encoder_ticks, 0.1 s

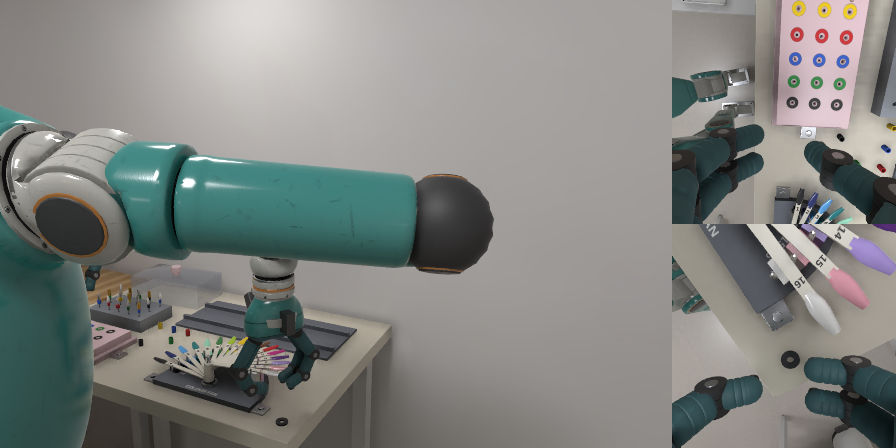R joints 29 87 -41 139 73 -79 98, 258 -318 53, -2 -1 -100, 79 -61 -1, 27, tips 0 -23 130, 12 21 131, -12 21 131. L joints 101 51 -88 125 -87 75 84, 331 79 143, 0 1 -100, 99 -16 0, 29, tips 0 24 146, 12 -22 147, -12 -22 147. Torso joints 483. Base. Camera -401 -586 474, 94 25 -23, 26 -96 1
2381,3036,1584,3629,2884,1149,3163,27,0,-23,130,12,21,131,-12,21,131,3192,2624,1048,3465,1056,2903,3008,29,0,24,146,12,-22,147,-12,-22,147,483,0,0,2048

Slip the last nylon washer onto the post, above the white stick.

2350,3032,1570,3610,2846,1178,3169,26,0,-23,130,12,21,131,-12,21,131,3193,2623,1048,3465,1056,2903,3008,29,0,24,145,12,-22,147,-12,-22,147,483,0,0,2048
